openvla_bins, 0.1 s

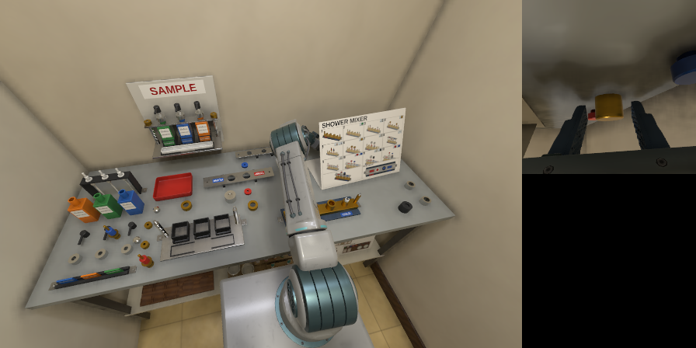R 316 -164 1091, 63 6 78, -60 -60 53, 48. Base. Head -12 49. Camera 736, 0 -66 -75

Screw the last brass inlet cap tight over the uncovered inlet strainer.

129 128 129 128 128 128 111 128 128 128 128 128
